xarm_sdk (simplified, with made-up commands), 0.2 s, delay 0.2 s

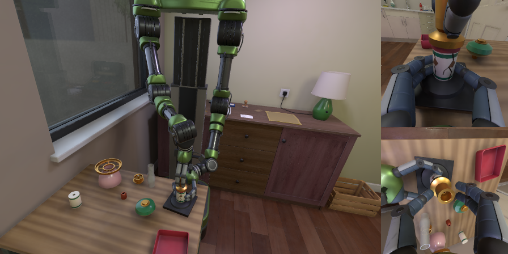R 549 84 887, 28 -1 -96, 96 -3 28, 42, tips 0 -30 145, 12 29 147, -12 29 146. L 547 83 801, 97 -18 -16, -18 -98 -1, 33, tips 0 24 144, 12 -26 146, -12 -25 146. Base. Camera 1175 179 1420, -91 -11 -41, -14 99 6
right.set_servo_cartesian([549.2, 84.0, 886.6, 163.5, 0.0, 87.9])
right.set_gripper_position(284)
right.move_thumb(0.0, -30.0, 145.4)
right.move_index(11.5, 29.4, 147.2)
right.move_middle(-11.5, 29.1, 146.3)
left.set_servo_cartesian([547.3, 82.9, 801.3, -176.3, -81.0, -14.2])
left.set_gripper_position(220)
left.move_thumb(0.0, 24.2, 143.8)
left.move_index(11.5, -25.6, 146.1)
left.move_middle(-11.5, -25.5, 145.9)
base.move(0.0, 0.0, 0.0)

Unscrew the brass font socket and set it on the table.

right.set_servo_cartesian([551.2, 85.2, 885.8, 164.0, 0.1, 34.4])
right.set_gripper_position(289)
right.move_thumb(0.0, -30.3, 145.5)
right.move_index(11.5, 30.1, 147.1)
right.move_middle(-11.5, 29.2, 146.3)
left.set_servo_cartesian([545.4, 83.8, 792.7, -178.3, -80.0, -12.1])
left.set_gripper_position(119)
left.move_thumb(0.0, 1.6, 135.2)
left.move_index(11.5, -4.9, 139.9)
left.move_middle(-11.5, -5.0, 139.4)
